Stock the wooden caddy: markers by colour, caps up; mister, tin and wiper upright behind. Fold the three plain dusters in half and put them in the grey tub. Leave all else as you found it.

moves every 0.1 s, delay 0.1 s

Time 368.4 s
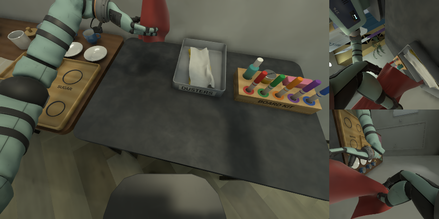C562 R490523371495576565401490504000t514537602i518547604m503549604e566518299 L482563361578535552444500583080t513507604i518414605m504415605e411567295 E500549

R498499500500491500500
R499499500500492500500
R499499500501493500500
R499498499501495501500
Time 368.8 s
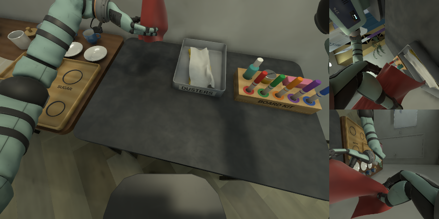C562 R488523372486576563401490490000t514537602i518547604m503549604e563520300 L482563361578535552444500583080t513507604i518414605m504415605e411567295 E500549

R500498499500497500500
R500498499500498500500
R500499498
hold
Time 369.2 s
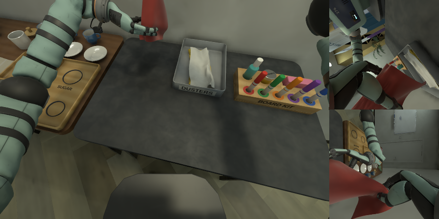C562 R488523373482576562402489484000t514537603i518547604m503549604e561521300 L482563361578535552444500583080t513507604i518414605m504415605e411567295 E500549

hold
hold
hold
hold
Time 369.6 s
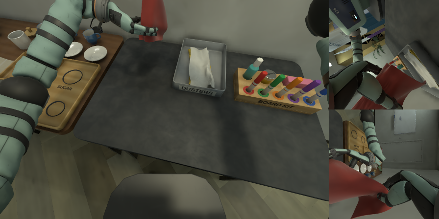C562 R488523373482576562402489484000t514537603i518547604m503549604e561521300 L482563361578535552444500583080t513507604i518414605m504415605e411567295 E500549

hold
hold
hold
hold
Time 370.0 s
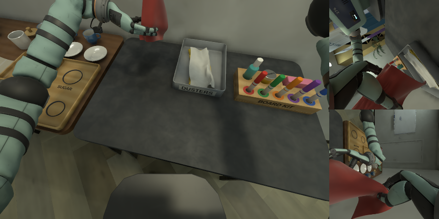C562 R488523373482576562402489484000t514537603i518547604m503549604e561521300 L482563361578535552444500583080t513507604i518414605m504415605e411567295 E500549

hold
L501499499t500495500i500503500m500505500
hold
L502499500t500495500i500503500m500505500
Lt500496500i500503500m500505500
L502499499t500495500i500504500m500505500
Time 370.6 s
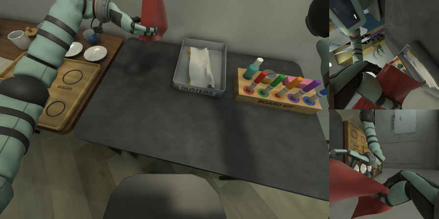C562 R488523373482576562402489484000t514537603i518547604m503549604e561521300 L483563362578535552444500583071t513502605i518418606m504419605e411567295 E500549

L502499499m500505500
Lt500495500i500503500m500505500
L501498499t500495500i500503500m500505500
L501498499i500503500m500505500
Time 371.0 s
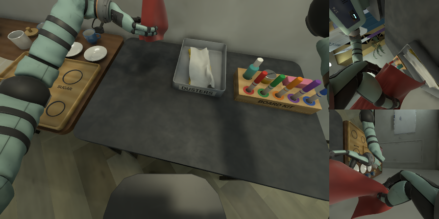C562 R488523373482576562402489484000t514537603i518547604m503549604e561521300 L483564362578535552444500583061t513497605i517422606m504425605e412567295 E500549

Lt500496500i500503500m500505500
Lt500496500i500503500m500505500
Lt500496500i500503500m500505500
Lt500496500i500503500m500505500
